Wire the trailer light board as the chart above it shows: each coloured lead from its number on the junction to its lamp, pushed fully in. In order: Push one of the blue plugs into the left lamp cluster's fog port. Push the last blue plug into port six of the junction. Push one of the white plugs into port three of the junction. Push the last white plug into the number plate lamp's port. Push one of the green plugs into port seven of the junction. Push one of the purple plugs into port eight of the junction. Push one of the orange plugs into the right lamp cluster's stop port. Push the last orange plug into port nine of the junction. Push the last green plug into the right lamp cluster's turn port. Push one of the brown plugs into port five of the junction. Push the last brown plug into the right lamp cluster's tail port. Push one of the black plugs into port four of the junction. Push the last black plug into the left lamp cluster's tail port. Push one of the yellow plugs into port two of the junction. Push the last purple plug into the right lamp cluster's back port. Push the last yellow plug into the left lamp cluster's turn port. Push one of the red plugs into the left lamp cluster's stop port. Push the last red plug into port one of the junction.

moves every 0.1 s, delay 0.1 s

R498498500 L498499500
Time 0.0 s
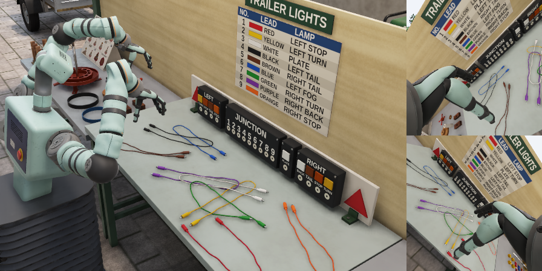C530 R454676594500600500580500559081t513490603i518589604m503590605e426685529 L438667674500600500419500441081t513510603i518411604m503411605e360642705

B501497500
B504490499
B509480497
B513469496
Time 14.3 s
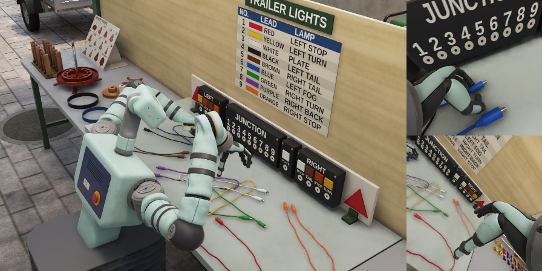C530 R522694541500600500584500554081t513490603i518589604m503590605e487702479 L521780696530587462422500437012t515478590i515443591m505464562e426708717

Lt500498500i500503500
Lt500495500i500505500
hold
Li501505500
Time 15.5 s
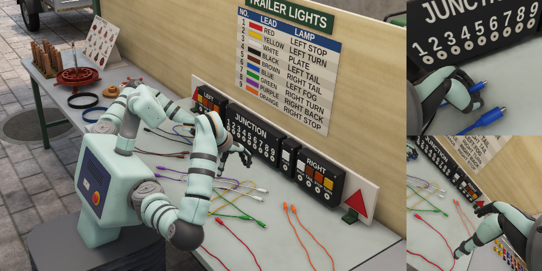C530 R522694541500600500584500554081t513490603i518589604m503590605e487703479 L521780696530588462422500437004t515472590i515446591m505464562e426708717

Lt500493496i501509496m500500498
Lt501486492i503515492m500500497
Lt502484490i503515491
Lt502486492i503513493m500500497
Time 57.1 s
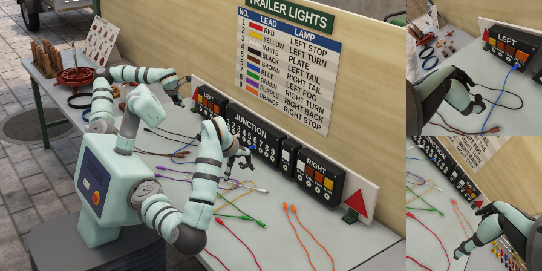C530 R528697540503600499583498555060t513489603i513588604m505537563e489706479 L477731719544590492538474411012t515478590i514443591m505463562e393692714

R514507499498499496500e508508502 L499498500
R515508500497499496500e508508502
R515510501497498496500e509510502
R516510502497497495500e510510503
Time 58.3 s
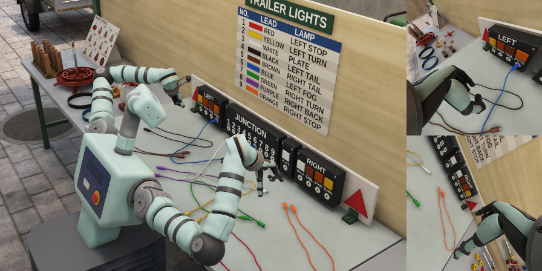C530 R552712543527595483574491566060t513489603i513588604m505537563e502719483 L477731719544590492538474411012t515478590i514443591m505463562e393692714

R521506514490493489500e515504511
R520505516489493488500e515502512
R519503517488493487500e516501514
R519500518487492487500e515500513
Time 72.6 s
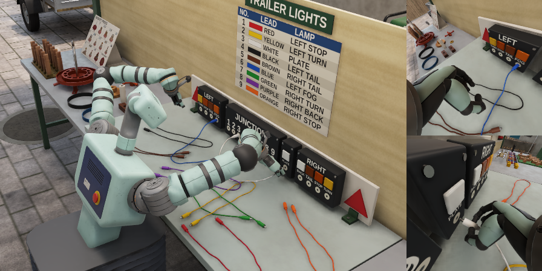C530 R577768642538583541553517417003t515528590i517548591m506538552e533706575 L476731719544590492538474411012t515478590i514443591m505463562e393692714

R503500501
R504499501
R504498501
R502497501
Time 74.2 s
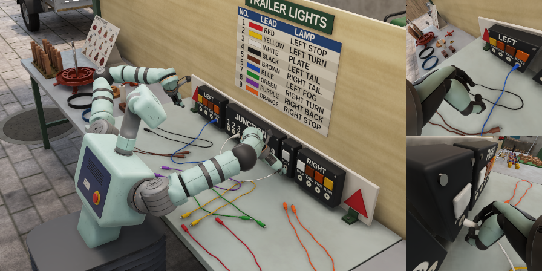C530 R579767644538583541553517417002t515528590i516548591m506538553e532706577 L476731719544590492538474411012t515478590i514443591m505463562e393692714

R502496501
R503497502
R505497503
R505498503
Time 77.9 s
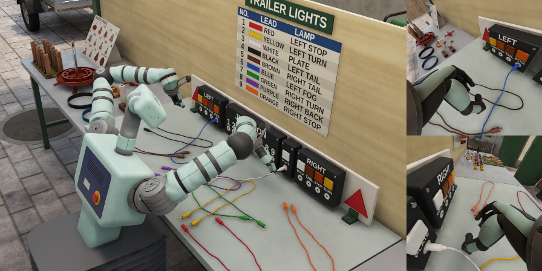C530 R570753629550584522521513403022t513515591i513564591m505537562e528693573 L476731719544590492538474411012t515478590i514443591m505463562e393692714

R483498470497520501500e501499495
R484498470498520502500
R484499469498519502500
R484500469497519501500
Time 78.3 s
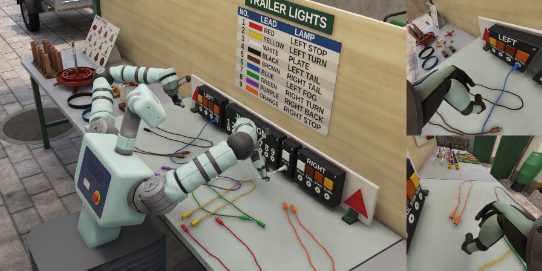C530 R562752614552585503488510401022t513515591i513564591m505537562e528691569 L476731719544590492538474411012t515478590i514443591m505463562e393692714

R484501470497520502500
R484503470498520502500
R484507469498519502500
R484512469498519502500
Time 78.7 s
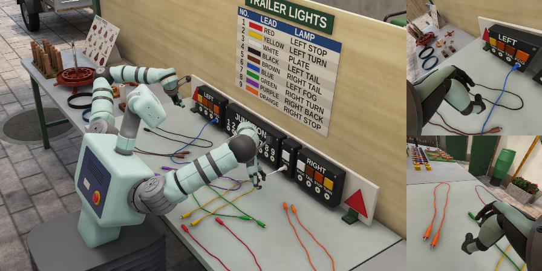C530 R555753602550586487464507407022t513515591i513564591m505537562e529690563 L476731719544590492538474411012t515478590i514443591m505463562e393692714

R485518469498520503500
R487523470498520503500
R490526472498519502500
R495526476499516502500
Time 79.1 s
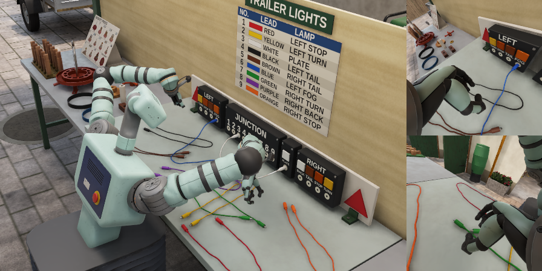C530 R548763587539587470435503424022t513515591i513564591m505537562e533696555 L476731719544590492538474411012t515478590i514443591m505463562e393692714

R500523483500513502500
R503518489500509501500
R503511494500505501500
R501505497500503500500
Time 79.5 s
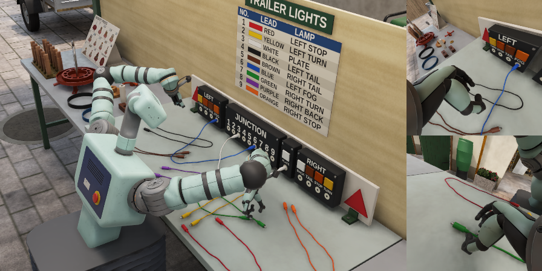C530 R548773580531587463423500436022t513515591i513564591m505537562e537705549 L476731719544590492538474411012t515478590i514443591m505463562e393692714

R500501498500501500500
hold
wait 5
R499498500
hold
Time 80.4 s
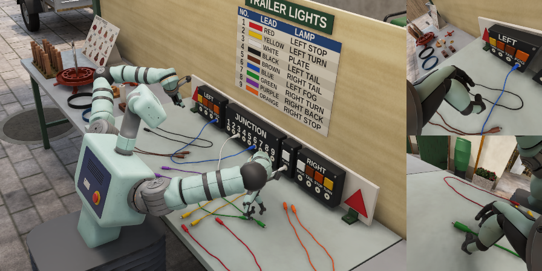C530 R548774580530587462422500438022t513515591i513564591m505537562e537706549 L476731719544590492538474411012t515478590i514443591m505463562e393692714

R499498500
hold
hold
R503505495t501503499i501497500
R506511491500499500500t501505499i501495500
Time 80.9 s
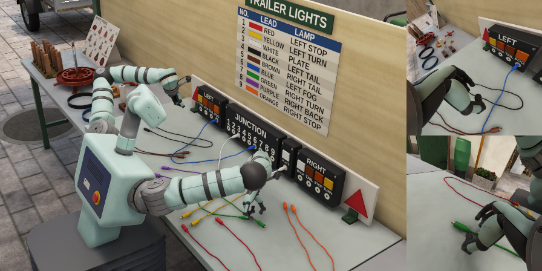C530 R548773580530587462422500438022t513515591i513564591m505537562e537706549 L476731719544590492538474411012t515478590i514443591m505463562e393692714

R506512490t501505500
R505511492500499500500i500495500
R503508495i500495500
R500504498t500502500i500495500
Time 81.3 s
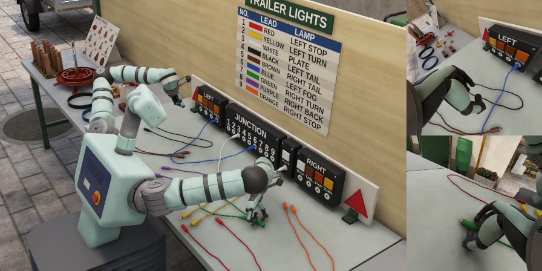C530 R551779576531587462423500437015t514520591i514558591m505537562e538709547 L476731719544590492538474411012t515478590i514443591m505463562e393692714

R499502499t500502500i501495500
Rt500503500i501495500
R500501498t499504500
Rt499504500i500496500
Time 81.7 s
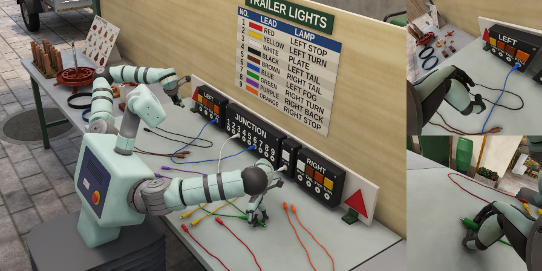C530 R551780576531587463423500436011t515522590i515553591m505537562e538710547 L476731719544590492538474411012t515478590i514443591m505463562e393692714

Rt499504500i500496500
Rt499504500i500496500
Rt499504501i500496501
Rt499502499i500498499
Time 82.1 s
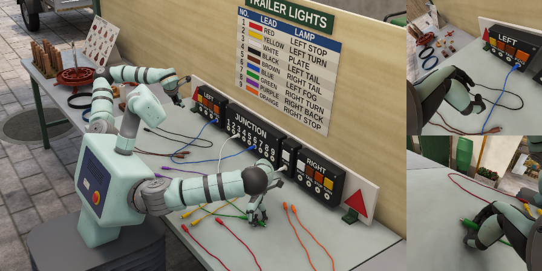C530 R551780576531587463423500436005t516525590i515549591m505537562e538710547 L476731719544590492538474411012t515478590i514443591m505463562e393692714

R500500499500499500500t500509496i502492495m500500498
R500496499500498500500t501516491i503486490m500500497
R500488499501496499500t501517491i503485490
R498476503501493498500t501514494i502487493m500500497
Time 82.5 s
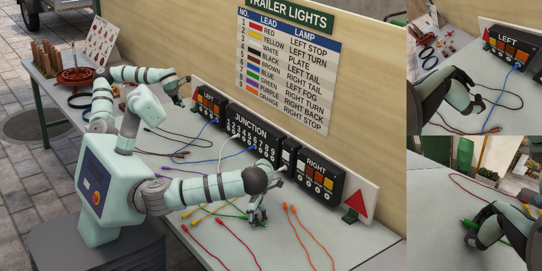C530 R552779576531587463424500435003t515527589i516547590m505537560e538709547 L477731719543590492538474411012t515478590i514443591m505463562e393692714

R496467509502489498500t501509497i501491496
R495463521502486498500t501507498i501493497m500500497
R495463533503484497500
R495468540503483497500i502492496m500500497
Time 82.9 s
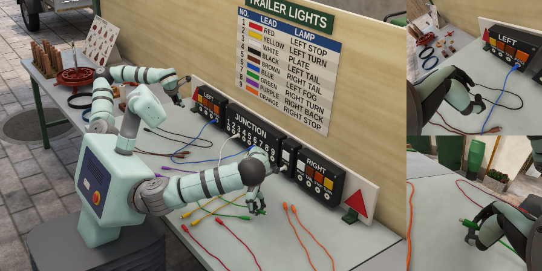C530 R551769579538588470433504426002t515527590i515547591m505537558e535700549 L476731719544590493538474411012t515478590i514443591m505463562e393692714

R494472543503482497500
R494479545503482498500e491491533
R494485546504482498500t502508496i500492495m500501498
R494491546505482498500t502510495i500490494
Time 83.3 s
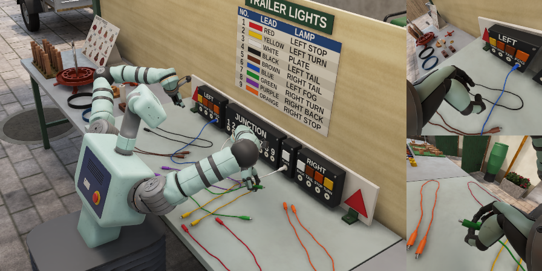C530 R549755601548587487458510410003t514527590i517547592m506537554e531692561 L476731719544590492538474411012t515478590i514443591m505463562e393692714

R494495546505481498500t502512494i501489493
R494498546505481498500t502514493i502487492
R495499545505481499500t502515492i502486490
R496500545505481499500t502517491i503484489
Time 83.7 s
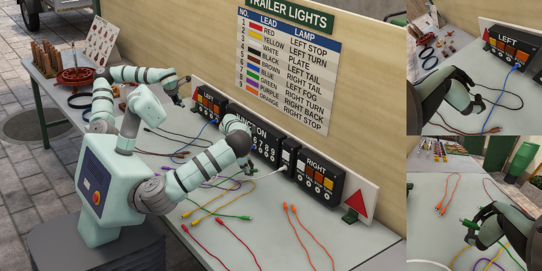C530 R547753620552586505482516403003t515527590i516547591m506538553e526691575 L476731719544590492538474411012t515478590i514443591m505463562e393692714

R496502546505482499500t503517491
R495504546505482500500
R496507546505481501500
R497510545506481501500
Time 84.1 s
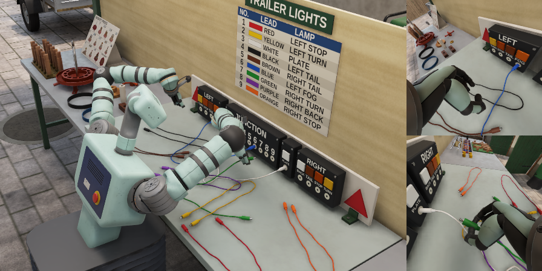C530 R545754645547584526513523403002t515527590i516547591m506538553e522694586 L476731719544590492538474411012t515478590i514443591m505463562e393692714

R498512543506482501500
R502514538505483501500
R507516531504485500500
R512516521504489500500
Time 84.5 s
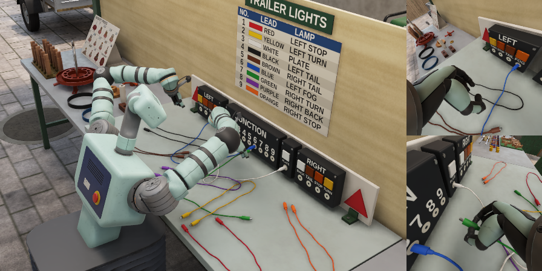C530 R544759665536583543538529412002t516528590i516547591m506538553e519702595 L476731719544590492538474411012t515478590i514443591m505463562e393692714

R515514513503492501500
R516512509502494501500
R515509507502496500500
R512505505502497500500
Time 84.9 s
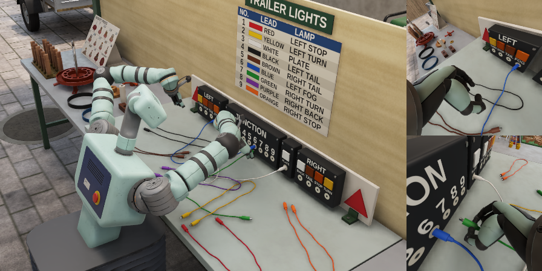C530 R550766673529581550549533419002t516528590i516547591m506538553e520709598 L476731719544590492538474411012t515478590i514443591m505463562e393692714

R509501503t502516492i503485490
R506499501t502511495i502489493m500500499
R503499500t501507497i501493496
R501498500
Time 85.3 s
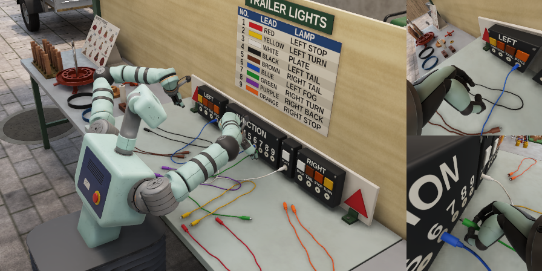C530 R554767676527581552551534421003t516527590i516547591m506538553e519712600 L476731719544590492538474411012t515478590i514443591m505463562e393692714

R500498499
hold
hold
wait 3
R500498497
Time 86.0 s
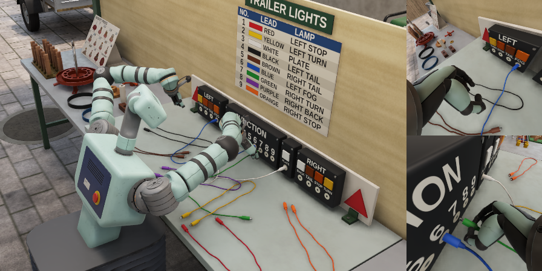C530 R555767676528581552551534421003t516527590i515547591m506538552e519712600 L476731719544590492538474411012t515478590i514443591m505463562e393692714

hold
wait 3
R500498499
R502498500
R503499501
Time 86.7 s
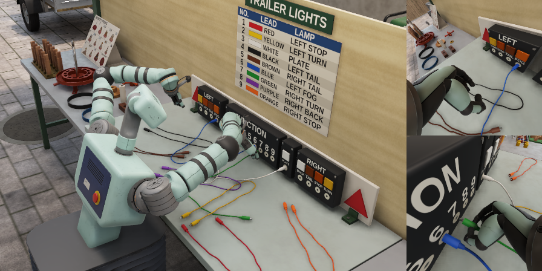C530 R555767676528581552551534421003t516527590i515547591m506538552e519712600 L476731719544590492538474411012t515478590i514443591m505463562e393692714

R503499501
R503498500
R503497500
R502497499
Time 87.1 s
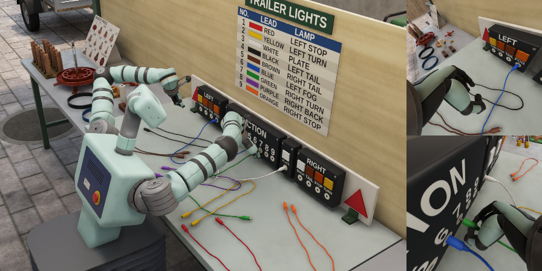C530 R557767677527581552551534421003t516527590i515547591m506538552e518713601 L476731719544590492538474411012t515478590i514443591m505463562e393692714

R501497498t501509497i502491495m500500501
Rt501511496i502489494
Rt502512494i503488492
Rt502514493i502486490
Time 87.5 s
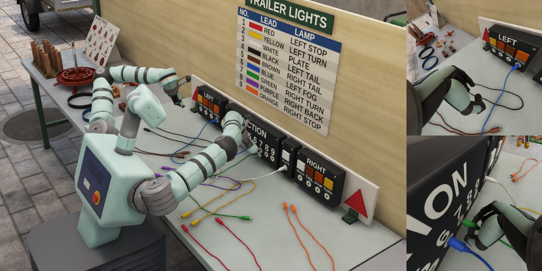C530 R557767677527581552551534421003t515527590i516547591m506538552e518713601 L476731719544590492538474411012t515478590i514443591m505463562e393692714

Rt503516492i503484489
R500498499t502515493i503486491
Rt502515492i503485490
R500498498t503517491i504484489
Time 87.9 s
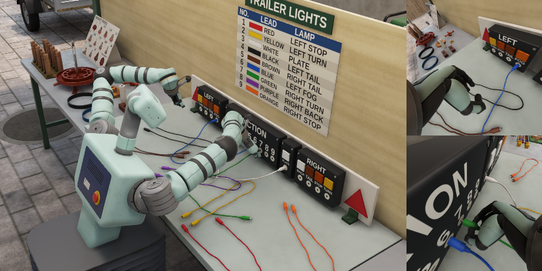C530 R557767677528581552551534421003t515527590i516547591m506538553e518713601 L476731719544590492538474411012t515478590i514443591m505463562e393692714

hold
hold
R500498499
R501497499
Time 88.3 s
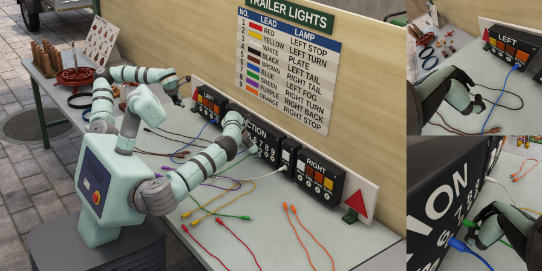C530 R557767677528581552551534421002t515528590i516547591m506538553e518713601 L476731719544590492538474411012t515478590i514443591m505463562e393692714

R503497500
R504498501
R505498502
R506499502
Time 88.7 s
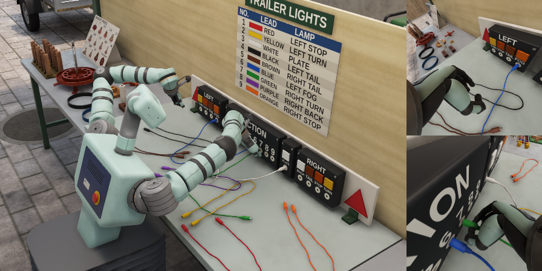C530 R558766678527581552551534421002t515528590i516547591m506538553e518714602 L476731719544590492538474411012t515478590i514443591m505463562e393692714

R505499502
hold
R502498499
R500498498
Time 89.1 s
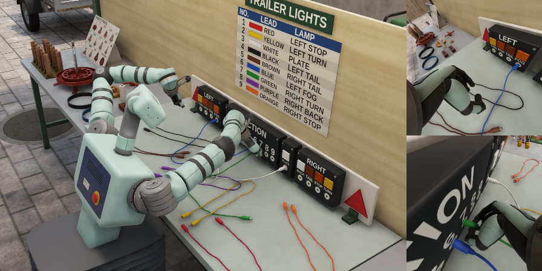C530 R559766679528581552551534421002t515528590i516547591m506538553e517715603 L476731719544590492538474411012t515478590i514443591m505463562e393692714

R499498497
R498498497
hold
Rt502515492i503485490
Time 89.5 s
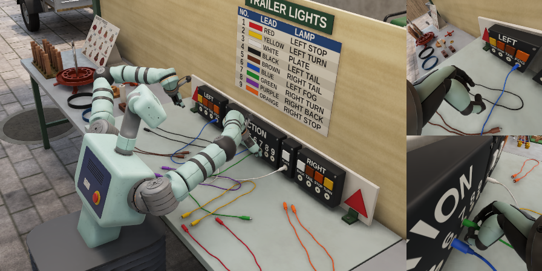C530 R558766678528581552551534421002t516528590i516547591m506538553e517714602 L476731719544590492538474411012t515478590i514443591m505463562e393692714

Rt502511495i503489493m500500499
Rt501507497i501492496
Rt501505498i501494497
Rt500502499i500498499m500500501
Rt500500499i500500499m500500501
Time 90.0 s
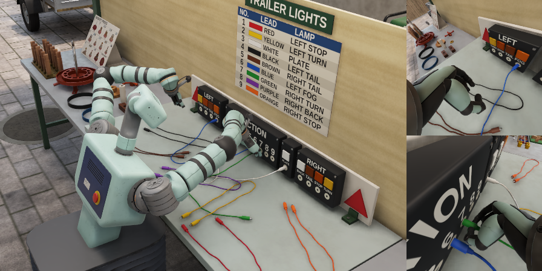C530 R558766678528581552551534421004t516526590i515548591m506538552e517714602 L476731719544590492538474411012t515478590i514443591m505463562e393692714

Rt500499500i500501500
Rt500499500i500501500
Rt500498500i500502500
hold
Rt500498499
Rt499500500i500503500m500499502
Rt499502500m500499505
hold
R499495498m500500505
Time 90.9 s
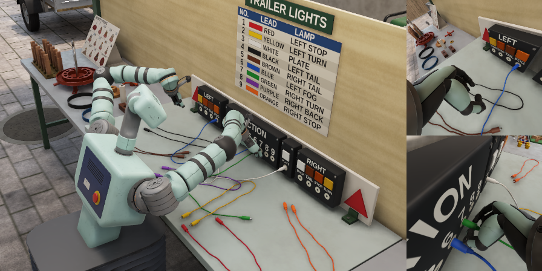C530 R558766678528581552551534421009t515524590i515552591m506537554e517714602 L476731719544590492538474411012t515478590i514443591m505463562e393692714

R499490497m500500504
R498483494500497500500m500500504
R495477490499492499500e510489486
R491476485498487499500e515486479
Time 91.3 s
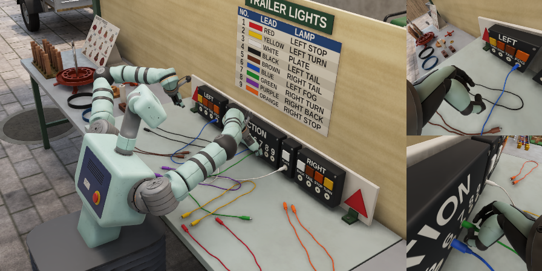C530 R558763678527581553553534422007t515525590i515553591m506537561e518711601 L476731719544590492538474411012t515478590i514443591m505463562e393692714

R486480483498483499500e515482474
R481486486498482498500e512486477
R478491491498482498500e509492482
R475494494498481498500e506493487
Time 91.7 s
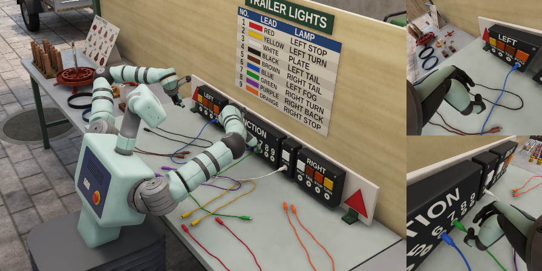C530 R552755672516582555570530436007t515526590i515553591m506537562e524703589 L476731719544590492538474411012t515478590i514443591m505463562e393692714

R474496496498481499500
R474496496499481499500
R474497495499481498500
R473497495498481498500
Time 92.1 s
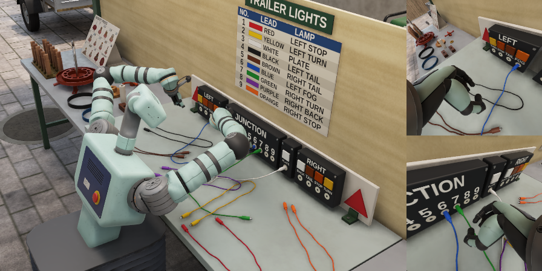C530 R540753670502583556587526458007t515526590i515553591m506537562e527700583 L476731719544590492538474411012t515478590i514443591m505463562e393692714

R473497496498481498500
R473497497499482498500
R473498497500482498500
R474498496500481498500
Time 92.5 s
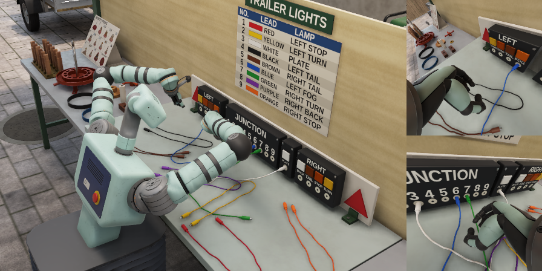C530 R528753669490584553596522484007t515526590i515553591m506537562e528698579 L476731719544590492538474411012t515478590i514443591m505463562e393692714

R474498496500481498500
R473498496500481498500
R473499496500481497500
R474499496500482497500
